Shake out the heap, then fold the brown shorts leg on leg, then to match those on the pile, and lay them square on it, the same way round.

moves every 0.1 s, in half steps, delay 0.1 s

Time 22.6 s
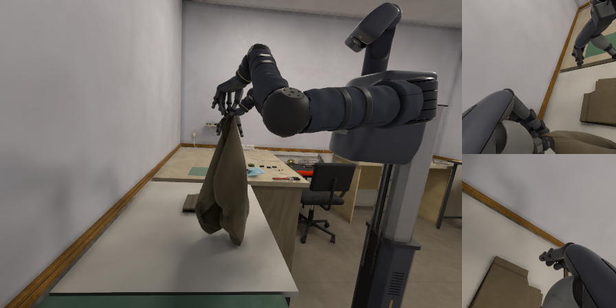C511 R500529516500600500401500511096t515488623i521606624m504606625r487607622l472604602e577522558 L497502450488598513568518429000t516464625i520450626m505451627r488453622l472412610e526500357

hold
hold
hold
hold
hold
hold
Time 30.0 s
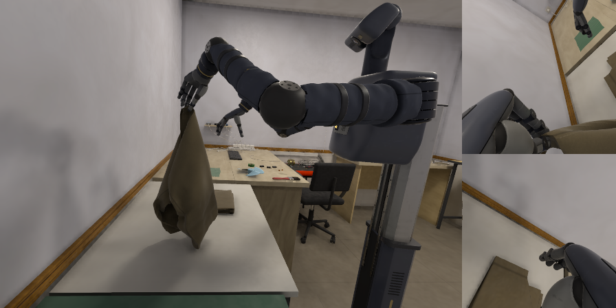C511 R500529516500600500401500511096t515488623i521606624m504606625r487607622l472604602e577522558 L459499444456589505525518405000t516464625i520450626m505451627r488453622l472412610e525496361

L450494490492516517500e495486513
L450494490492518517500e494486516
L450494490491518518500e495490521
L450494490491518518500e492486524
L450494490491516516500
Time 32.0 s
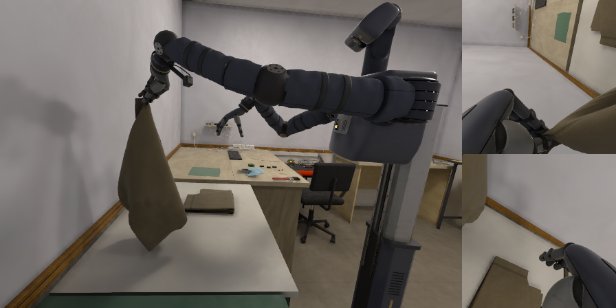C511 R500529516500600500401500511096t515488623i521606624m504606625r487607622l472604602e578522558 L426496439430571511485501401000t516464625i520450626m505451626r488453622l472412610e522484381

L502496499
hold
hold
hold
hold
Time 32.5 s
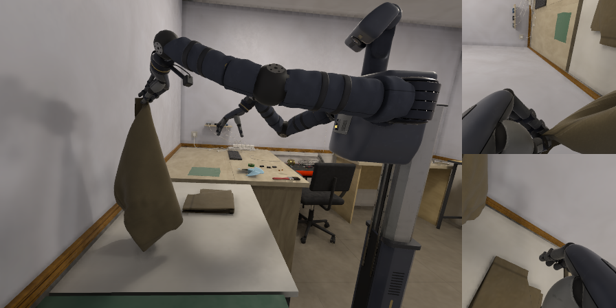C511 R500529516500600500401500511096t515488623i521606624m504606625r487607622l472604602e578522558 L426496439430571511485501401000t516464625i520450626m505451626r488453622l472412610e522484381

hold
hold
hold
hold
hold
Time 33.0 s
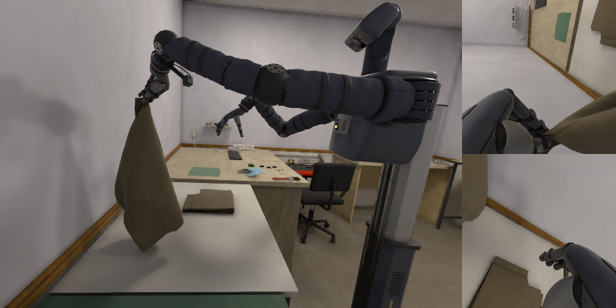C511 R500529516500600500401500511096t515488623i521606624m504606625r487607622l472604602e578522558 L426496439430571511485501401000t516464625i520450626m505451626r488453622l472412610e522484381

hold
L504502499
L504506499
L506512498
L512518499
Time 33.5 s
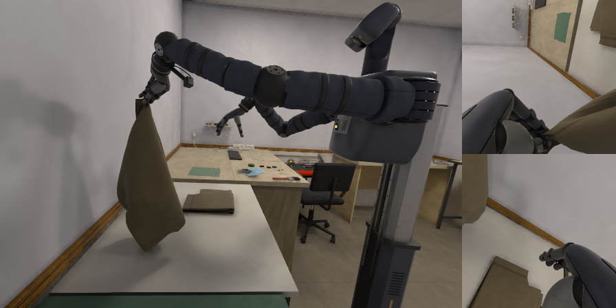C511 R500529516500600500401500511096t515488623i521606624m504606625r487607622l472604602e578522558 L427498439430571511485501401000t516464625i520450626m505451626r488453622l472412610e522486380

L516526499
L520532501
L522538500
L526544502
L531550503
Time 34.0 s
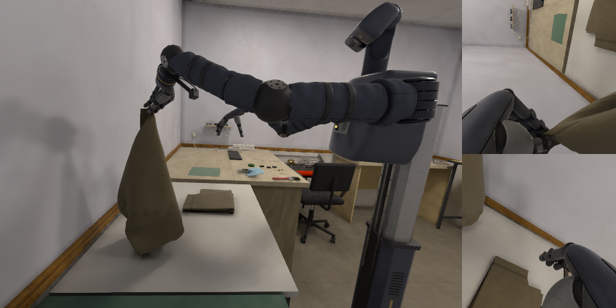C511 R500529516500600500401500511096t515488623i521606624m504606625r487607622l472604602e578522558 L432507439430571511485501401000t516464625i520450626m505451626r488453622l472412610e523496372

L533552502e510540462
L534552501e511536463
L537552501501500497500e512536468
L538552503499500496500
L538552503
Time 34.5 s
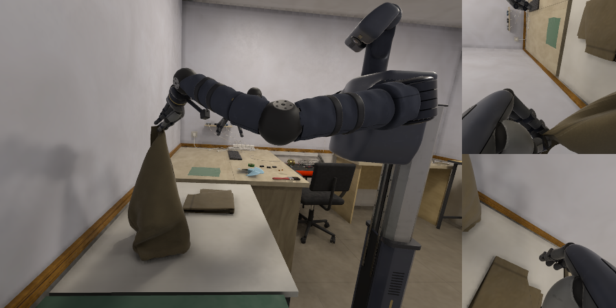C511 R500529516500600500401500511096t515488623i521606624m504606625r487607622l472604602e577522558 L442524440431572511485501401000t516464625i520450626m505451626r488453622l472412610e526507363

L537550504499502496500
L538550503
L540550502499500496500
L540550502
L540550502499500496500
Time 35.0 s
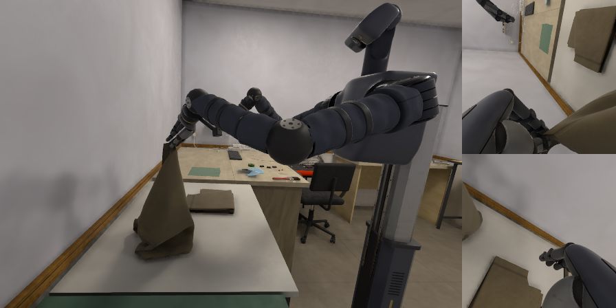C511 R500529516500600500401500511096t515488623i521606624m504606625r487607622l472604602e577522558 L451536441433574511485501401000t516464625i520450626m505451626r488453622l472412610e530516356

L541550504
L541550504499500498500
L541548504498500497500
L544548504499500496500
L544548504
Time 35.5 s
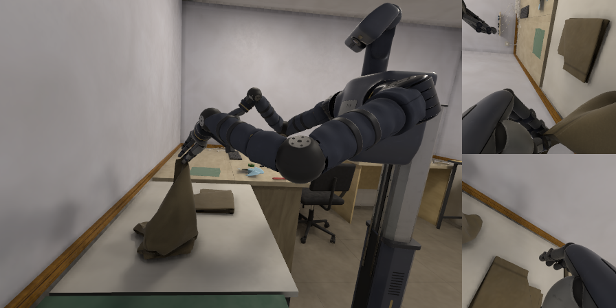C511 R500529516500600500401500511096t515488623i521606624m504606625r487607622l472604602e577522558 L462550442436576510485500401000t516464625i520450626m505451626r488453622l472412610e535523352

L546548503499500496500
L546546503
L546548503499502496500
L546548503e520518487
L547546505501500497500
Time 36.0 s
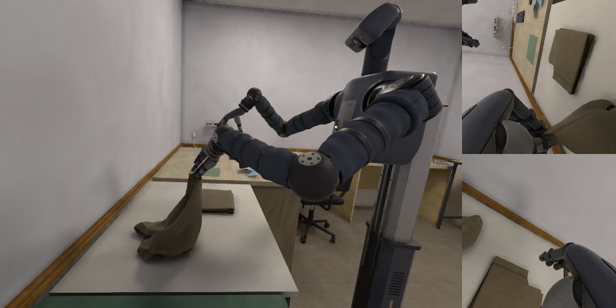C511 R500529516500600500401500511096t515488623i521606624m504606625r487607622l472604602e577522558 L475563442438578510485501401000t516464625i520450626m505451626r488453622l472412610e541530348

L548544506501500497500
L549546505498500497500
L550544502498500497500
L551544504499500496500
L551542504
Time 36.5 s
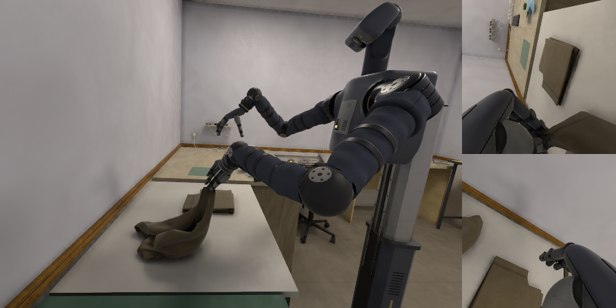C511 R500529516500600500401500511096t515488623i521606624m504606625r487607622l472604602e578522558 L488576444441580509485500401000t516464625i520450626m505451626r488453622l472412610e548537346

L548538503501500497500
L544534504
L539530505498500497500
L534526504
L528520503
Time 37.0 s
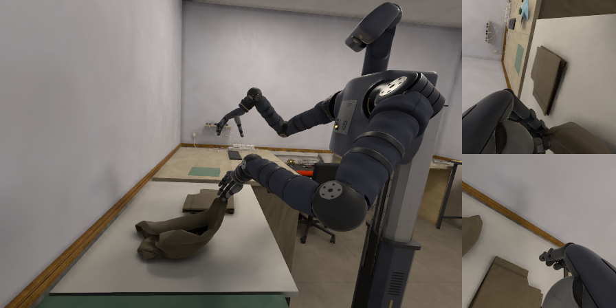C511 R500529516500600500401500511096t515488623i521606624m504606625r487607622l472604602e578522558 L500585445443581509485500401000t516464625i520450626m505451626r488453622l472412610e554542345

L521514503502500499500
L516510502
L510506500
hold
hold
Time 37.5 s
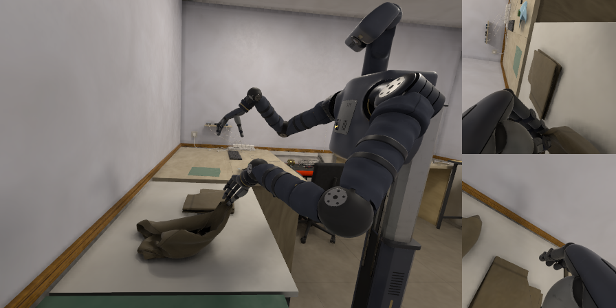C511 R500529516500600500401500511096t515488623i521606624m504606625r487607622l472604602e578522558 L503587445443582509485501401000t516464625i520450626m505451626r488453622l472412610e556544344

hold
L506504501499500498500
L513510501
L524522503499500496500
L534532504499498496500
L539538505499498496500
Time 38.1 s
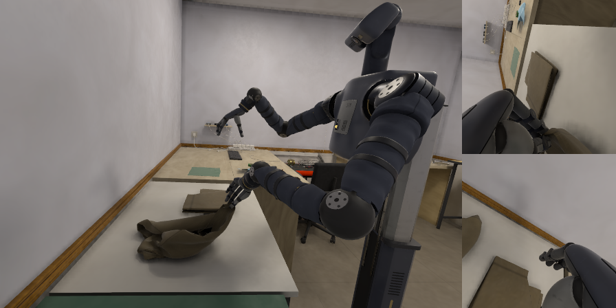C511 R500529516500600500401500511096t515488623i521606624m504606625r487607622l472604602e578522558 L508592446445583508486501401000t516464625i520450626m505451626r488453622l472412610e559547345

L544542504498498494500
L544544504500496493500
L544544504500496493500
L545542506498498494500
L545542506498498494500
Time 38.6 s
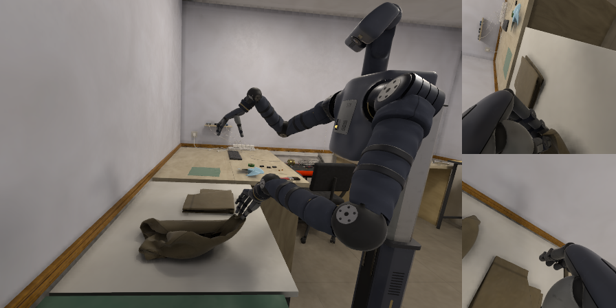C511 R500529516500600500401500511096t515488623i521606624m504606625r487607622l472604602e578522558 L520604447450586506488500401000t516464625i520450626m505451626r488453622l472412610e566553346

L544544504500498493500
L544544504500498493500
L547544505498498494500
L545542506498498494500
L541540504499498496500
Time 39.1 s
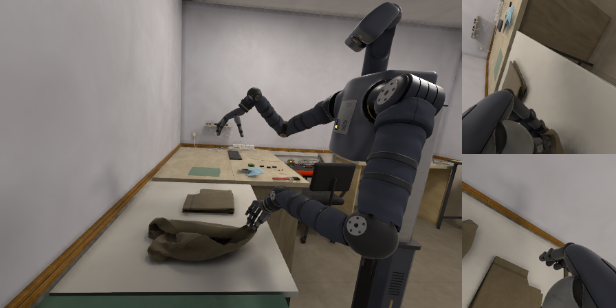C511 R500529516500600500401500511096t515488623i521606624m504606625r487607622l472604602e578522558 L532616448455589504490500400000t516464625i520450626m505451626r488453622l472412610e575558349

L536536502499498496500
L527526504499498496500
L517516503
L507506500
hold
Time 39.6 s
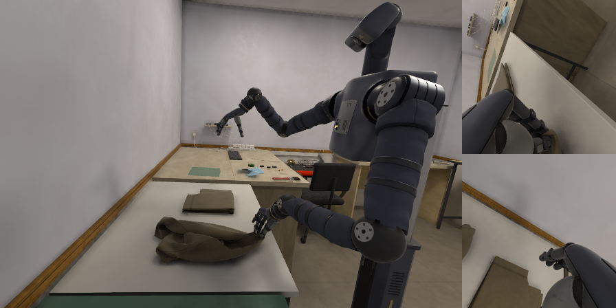C511 R500529516500600500401500511096t515488623i521606624m504606625r487607622l472604602e578522558 L538622449457590504492500400000t516464625i520450626m505451626r488453622l472412610e579561350

L502500499
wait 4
Lt503467484i499517492m500509495r499497500
Lt500488494i500499499m499492499r499488501l501503500
Lt499514500i501478501m500475500r497472501l500503500
Lt499525500i501475500m500473501r498468501l500503500
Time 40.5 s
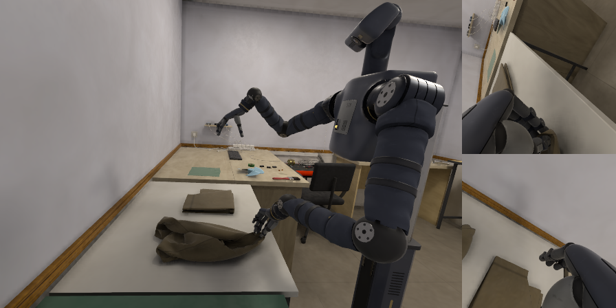C511 R500529516500600500401500511096t515488623i521606624m504606625r487607622l472604602e578522558 L538622449457590504492500400003t516461623i521444626m503443626r487442623l472416611e579561350

Lt499530501i500476499m502479499r500481500l500501499
Lt500516500i500486499m501488499r502495499l500499498
Lr502497499
Lt500499500i500498500r501497499
hold
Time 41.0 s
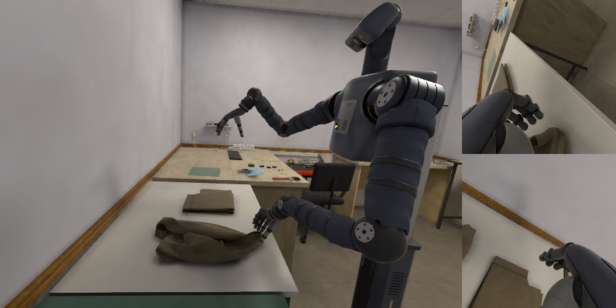C511 R500529516500600500401500511096t515488623i521606624m504606625r487607622l472604602e578522558 L538622449457590504492500400053t515488624i521420626m504420626r488420622l472418609e579561350

hold
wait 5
L500488500501498497500t500501500r500499500l500499500
L500474500501496494500t500502500i500498500m500498500r500498500l500498500
L499458496499496491500
L498444494499494488500t500502500i500498500r500498500l500498500
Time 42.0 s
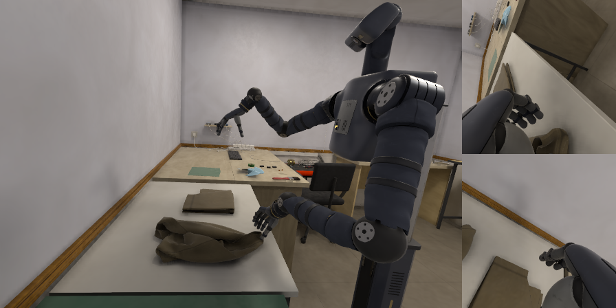C511 R500529516500600500401500511096t515488623i521606624m504606625r487607622l472604602e578522558 L538617448461592503494500400055t515488624i521418626m504418626r487418622l472415609e578560349

L494436492500492486500
L493438490499492484500
L484440484499494484500
L478442481500494483500
L468444478501494480500
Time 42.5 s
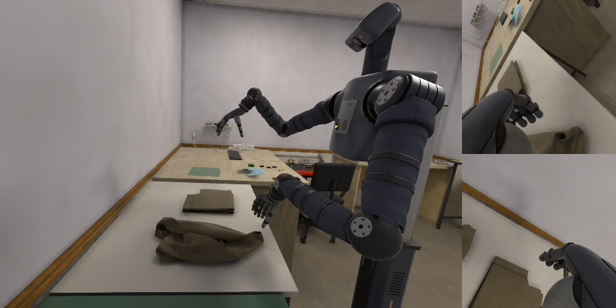C511 R500529516500600500401500511096t515488623i521606624m504606625r487607622l472604602e578522558 L536602445473596501500501400057t515489624i521418625m504418625r487417622l472414609e571555345

L460446474499494481500
L454450471500494483500
L454456471500496483500
L463468474501496487500
L474478484500496493500
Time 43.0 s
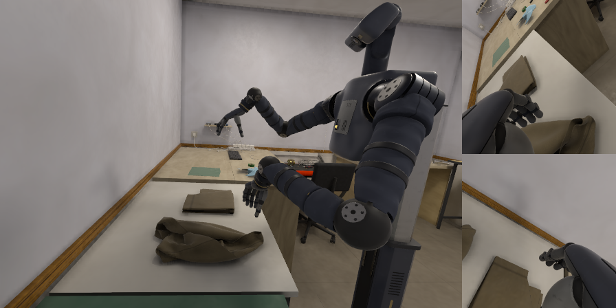C511 R500529516500600500401500511096t515488623i521606624m504606625r487607622l472604602e578522558 L526589438489599500505501400057t515489624i521418625m504418625r487417622l472414609e562547342

L487490492
L496498498499500498500
hold
hold
hold
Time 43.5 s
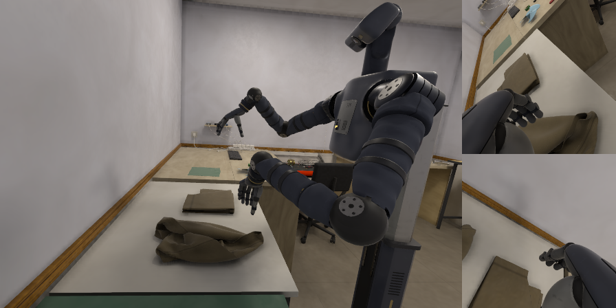C511 R500529516500600500401500511096t515488623i521606624m504606625r487607622l472604602e578522558 L523587436491600500506500400057t515489624i521418625m504418625r487417622l472414609e561546342

hold
L500498500500498500500
L497498499500496500500
L493500500502492499500
L489502502502488499500t500499500l500501500
L487502502500482500500
L484502501500478500500i500501500m500501500r500501500
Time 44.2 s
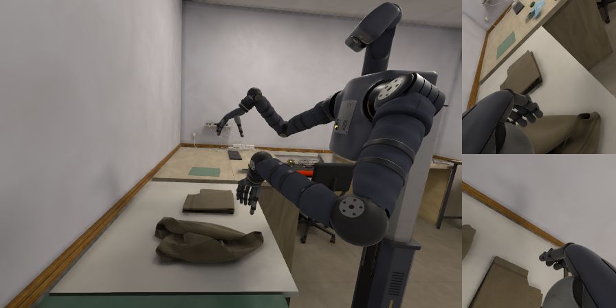C511 R500529516500600500401500511096t515488623i521606624m504606625r487607622l472604602e578522558 L522587437492600500513501401056t515489624i521418625m504418625r487417622l472415609e561547342

L478502500502474499500
L477502501502470499500t500499500l500501500
L477504501502470499500r500501500
L478508500502470499500r500501500
L478508500502468499500i500501500
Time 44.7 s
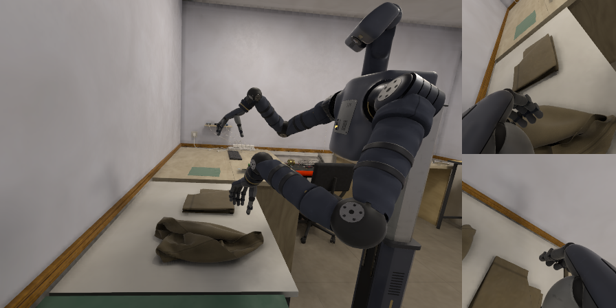C511 R500529516500600500401500511096t515488623i521606624m504606625r487607622l472604602e578522558 L516588437494600499539502408055t515488624i521418626m504418626r487418622l472416609e564551345

L479508502502468499500r500501500l500501500
L478510500502470499500t500495500i500503500m500502500
L478510500502470499500t500499500i500501500m499500500r500501500
L480512499501468497500t500494500i500503500m500502500
L483512500501468497500t500499500i500501500m500501500r500501500l500501500
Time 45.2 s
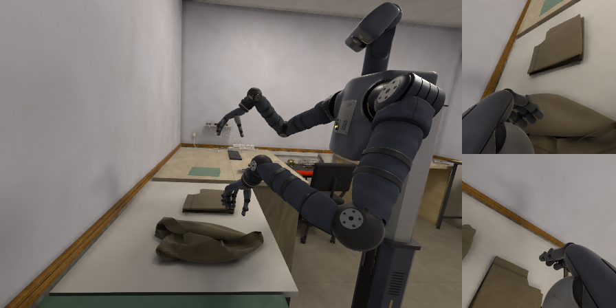C511 R500529516500600500401500511096t515488623i521606624m504606625r487607622l472604602e578522558 L510591437496600499564502423051t515485624i521420626m504419626r488419622l472417609e567556351

L483514500502470499500t500501500
L483516500502470499500t500502500m500501500r500501500
L482516498500468500500r500501500
L484516498500468500500t500499500i500501500r500501500l501501500
L486516500502470499500m500501500r500501500
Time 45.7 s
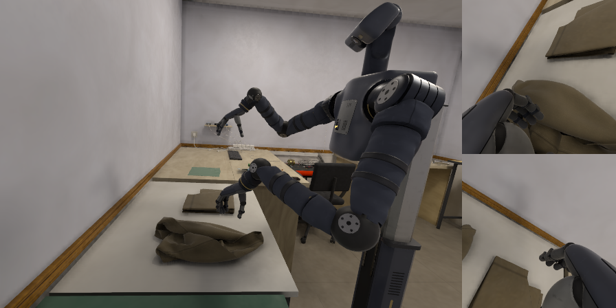C511 R500529516500600500401500511096t515488623i521606624m504606625r487607622l472604602e578522558 L505595437498600499584501445049t515485624i521422626m504421626r488420622l472418609e571560358

L484516498502470499500r500501500
L484518498501470497500m500501500r500501500l500501500
L487520499501468497500i500501500r500501500
L487524499500468500500m500501500r500501500
L487530499500470500500r500501500l500501500
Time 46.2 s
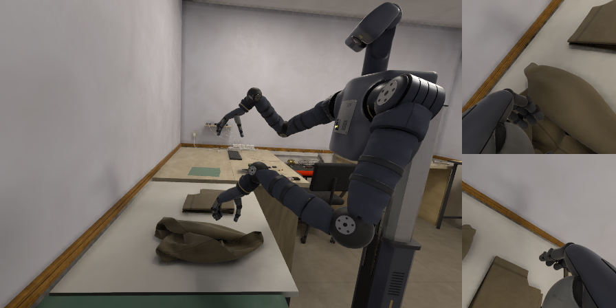C511 R500529516500600500401500511096t515488623i521606624m504606625r487607622l472604602e578522558 L501600436500600500596500472047t515484624i521423626m504422626r488421622l473420609e574564367

L489538498500470500500t500499500m500501500r500501500
L491542497500470500500i500501500r500501500l500501500
L491542497498472501500m500501500
L491540497498476501500
L494534499500482500500
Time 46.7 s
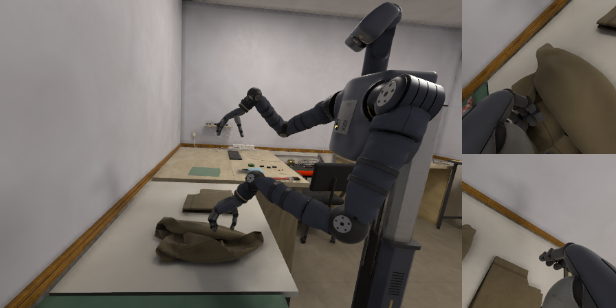C511 R500529516500600500401500511096t515488623i521606624m504606625r487607622l472604602e578522558 L498611436500600500600500499045t515483624i521424626m504423626r488423622l473421609e577566375

L497526499501486502500t500499500r500501500
L498518497501490502500
L499510498500494500500
hold
hold
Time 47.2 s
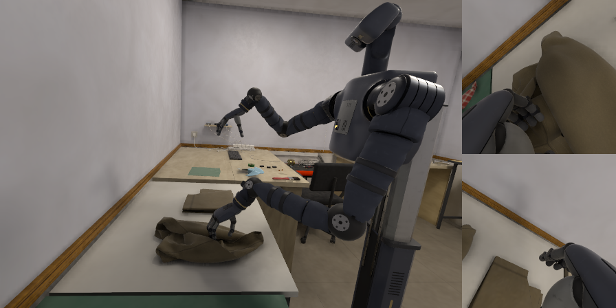C511 R500529516500600500401500511096t515488623i521606624m504606625r487607622l472604602e578522558 L497616435500600501600500509044t515483624i521424626m504423625r488423622l473421609e578567378

hold
L499506498
L499514498e495500496
L500520500
L497526499
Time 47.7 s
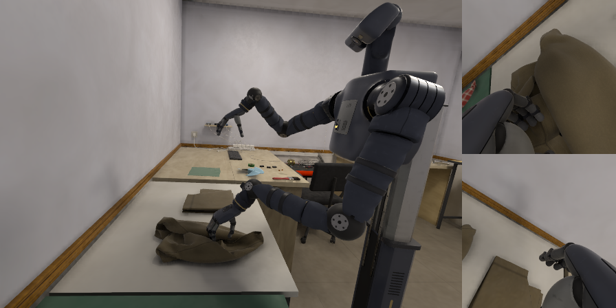C511 R500529516500600500401500511096t515488623i521606624m504606625r487607622l472604602e577522558 L497619435500600500600500509044t515483624i521424626m504423625r488423622l473421609e578567378

L498528501
L498528501
L499528498
L499528498
L500522500
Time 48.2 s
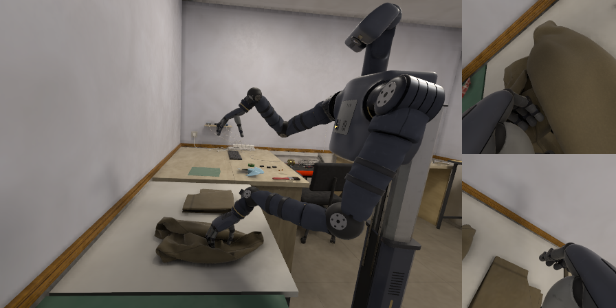C511 R500529516500600500401500511096t515488623i521606624m504606625r487607622l472604602e577522558 L497627435500600500600500509044t515483624i521424626m504423625r488423622l473421609e578567380

L500516500
hold
L500504500
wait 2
Lt500496500i500504500m500505500r500505500l500504500
Lt500495500i500505500l500505500
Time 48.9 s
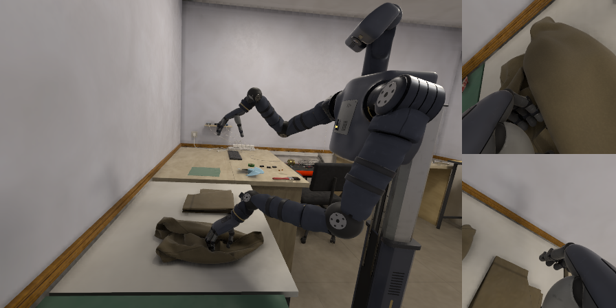C511 R500529516500600500401500511096t515488623i521606624m504606625r487607622l472604602e577522558 L496628435499600501600500509042t515482624i521425625m504424625r488424622l473421609e578567380

Lm500505500r500505500l500505500
Lt500499500i500501500m500501500r500505500l500506500
L502502499t501486497i500508498m500504499r500506500l500507500
Lt502474492i500514496m500507497
Lt503467488i500519495m500510497
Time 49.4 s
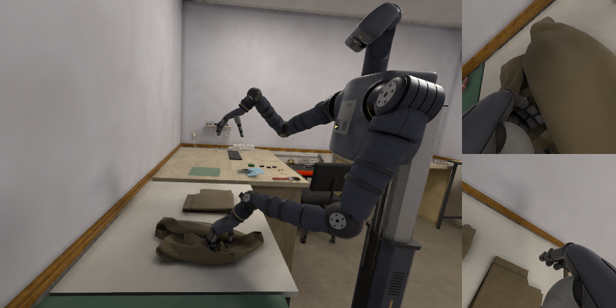C511 R500529516500600500401500511096t515488623i521606624m504606625r487607622l472604602e577522558 L496629435500600501600500509027t516473623i521432625m504430625r488432622l472430609e578567380

Lt502474490i500515496m500510498r500503500l500503500
Li499511497m500508499r500504500l500504500
Lt502485493i499513496m500506499r500505500l500505500
Lt502483492i499515495m500506499r500505500l500506500
Li500516495m500506499r500505500l500505500
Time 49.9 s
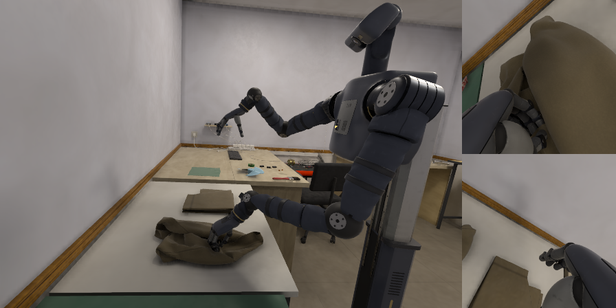C511 R500529516500600500401500511096t515488623i521606624m504606625r487607622l472604602e577522558 L497629435500600501600500509000t517455619i520439624m504441623r488438622l472436609e578567380

Lt502482491i500517494m500506498l500504500
Lt502481490i499518494m500507498r500504500l500503500
Lt502480490l500503500
Li498519493
Lt503478489m501507498r500502500l500502500
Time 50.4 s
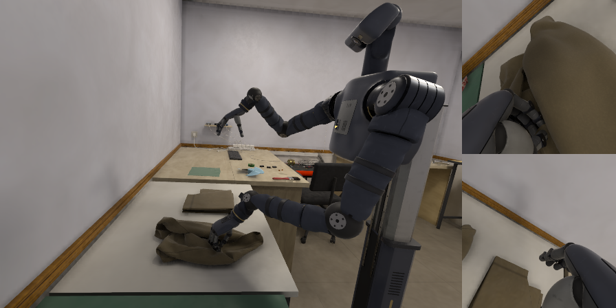C511 R500529516500600500401500511096t515488623i521606624m504606625r487607622l472604602e577522558 L497629435500600501600500509000t516455620i520440625m504443623r488444622l472442609e578567380

Li500520492r500502500l500502500
Lt503477488m501507497r500502500
Li501521492m500508497r500502500l500502500
L500502500
Li500522492r500502500
L500502500t502476487m501508496l501502500
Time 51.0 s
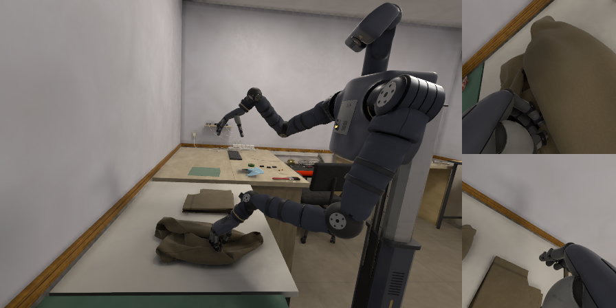C511 R500529516500600500401500511096t515488623i521606624m504606625r487607622l472604602e577522558 L496629435500600500600500509000t518455621i524441626m504445624r488447622l472445609e578567380

Lt502475487r500502499
Lt503476487m501508496r500502499l500502500
Li492516493
Lt502476487
Lr500501500
Li494518492l500501500
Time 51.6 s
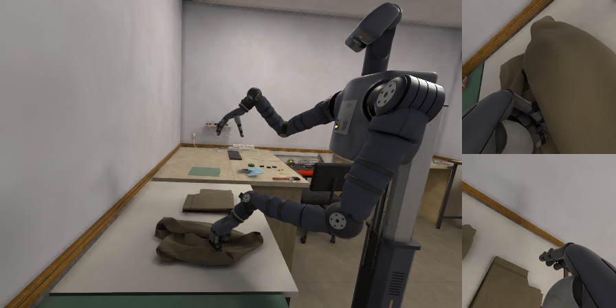C511 R500529516500600500401500511096t515488623i521606624m504606625r487607622l472604602e577522558 L497629435500600501600500509000t516453621i525444626m504445624r488449621l472447609e578567380

L499500498i494519491m500509496r500501500
L499494498
L501484497m501510496r500501500
L501470497t503476486i492518492
L501456497r500501500
L501448494
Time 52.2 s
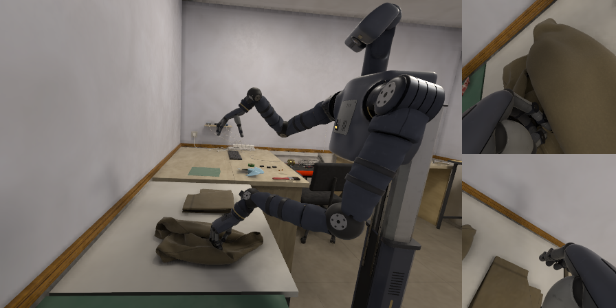C511 R500529516500600500401500511096t515488623i521606624m504606625r487607622l472604602e577522558 L497624435500600501600500509000t517452621i529447625m504445625r487450622l472448609e578567379

L502446492i491515493m500511495r500501500l500501500e495496482
L502444489e490494478
L502444489e481492472
L504446488t504476487e479490469
L506446484i492516492e486490473
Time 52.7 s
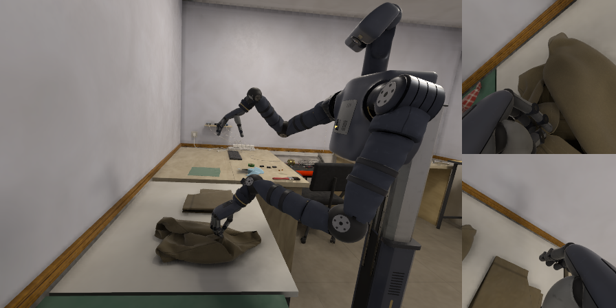C511 R500529516500600500401500511096t515488623i521606624m504606625r487607622l472604602e577522558 L497609432500600501600500509000t515452620i527447625m503445625r487451622l472449609e575566372

L508446483500502500500e498496482
L508448480r500501500e505500489
L510450479499502498500i491515493e504500488
L510450476m501512494l500501500
L513450472500502500500
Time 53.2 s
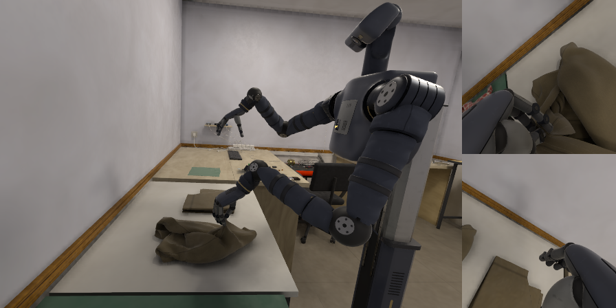C511 R500529516500600500401500511096t515488623i521606624m504606625r487607622l472604602e578522558 L500594426500600500600500508000t515450620i528448625m503444626r487452622l472449609e575565368

L513452472i492516492
L514456474500502500500i492517492
L511466478
L509478484
L504486492
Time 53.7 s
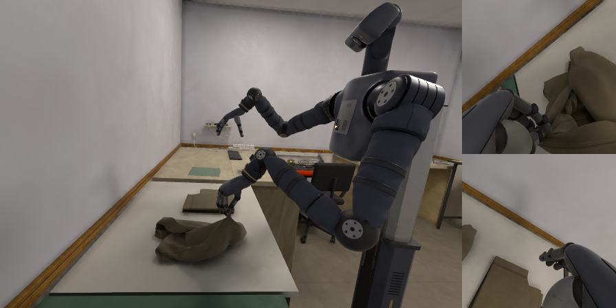C511 R500529516500600500401500511096t515488623i521606624m504606625r487607622l472604602e577522558 L503584420499600501600501506000t514450620i526447625m502445626r487452622l472450609e576564362

hold
L499498498
hold
hold
hold
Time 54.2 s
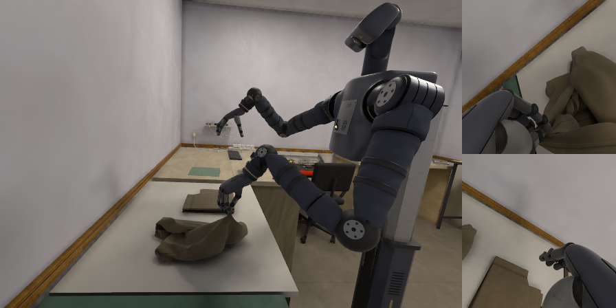C511 R500529516500600500401500511096t515488623i521606624m504606625r487607622l472604602e577522558 L503583420500600501600500506000t514450620i526447625m502445626r487452622l472450609e575564362

hold
hold
hold
hold
hold
hold
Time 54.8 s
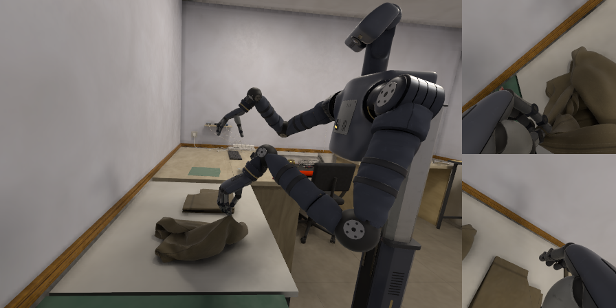C511 R500529516500600500401500511096t515488623i521606624m504606625r487607622l472604602e577522558 L503583420500600501600500506000t514450620i526447625m502445626r487452622l472450609e575564362

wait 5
L501494502
L501488502
L498476501498502501500
L498466501499502503500
L498452504
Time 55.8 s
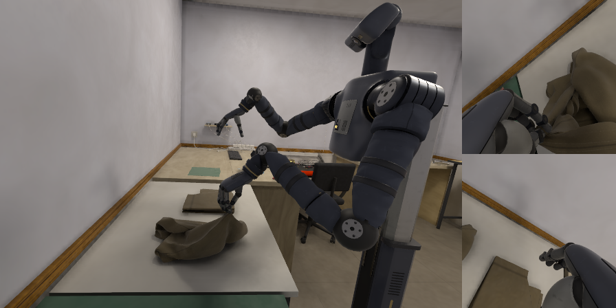C511 R500529516500600500401500511096t515488623i521606624m504606625r487607622l472604602e577522558 L503579420499600500600501506000t514450620i526447625m502445626r487452622l472450609e574563363

L496442505499502503500
L495436506499502503500
L497434507499502503500e462484511
L497430507501502504500
L496430505499502506500
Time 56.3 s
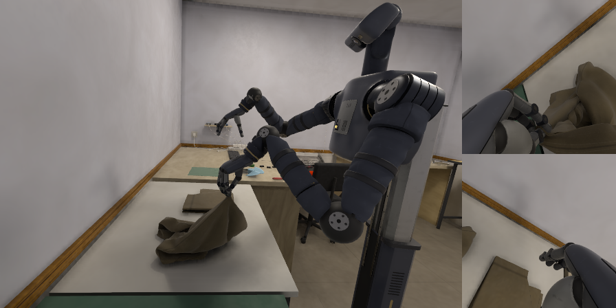C511 R500529516500600500401500511096t515488623i521606624m504606625r487607622l472604602e577522558 L501561422495600501600505504000t514450620i526447625m502445626r487452622l472450609e565560367

L495430506
L496432508499502503500
L496432508501502504500
L496432508501502504500e450462505
L496436508501504504500e418418447
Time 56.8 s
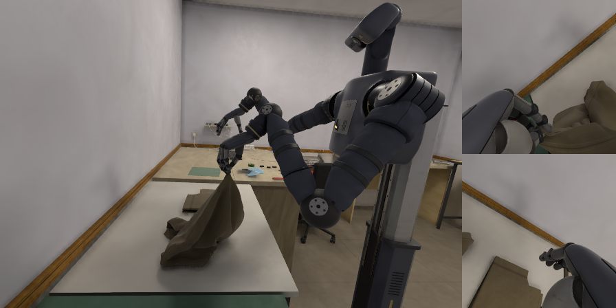C511 R500529516500600500401500511096t515488623i521606624m504606625r487607622l472604602e578522558 L500543424492600501600508502000t514450620i526447625m502445626r487452622l472450609e553553372

L497446502499502503500e416400426
L496448498498500501500e430400443
L497440502499502503500e441402460
L497432507501502504500e451404470
L498430508e459410482
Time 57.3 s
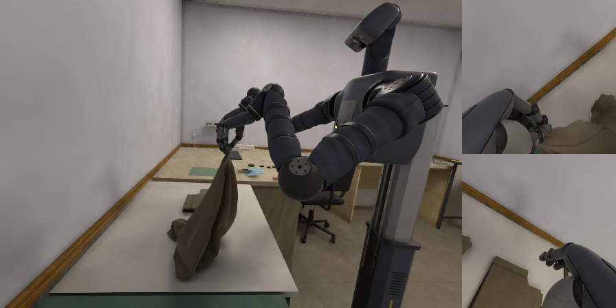C511 R500529516500600500401500511096t515488623i521606624m504606625r487607622l472604602e577522558 L499527425488599500599512500000t514450620i526447625m502445626r487452622l472450609e535526358

L496430508501502502500e466416489
L495430506501502504500e472422495
L496432505501502504500e478422496
L496434505499502503500e482420491
L496440505499502503500e488424486
